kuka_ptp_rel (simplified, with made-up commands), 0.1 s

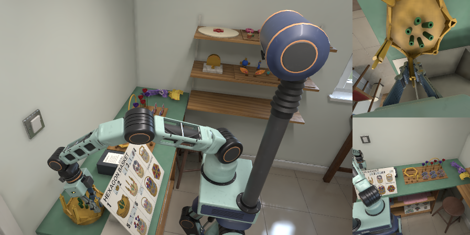R joints -31 60 -26 74 26 73 -5, 520 156 98, -34 -3 -94, 8 -100 0, 14. Torso joints 381. Base. Camera 141 705 970, 10 -83 -55, -99 -15 6

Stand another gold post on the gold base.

PTP_REL {A1 0.00, A2 0.04, A3 0.00, A4 -0.05, A5 -0.01, A6 0.02, A7 0.01}
GRIP(29.7)
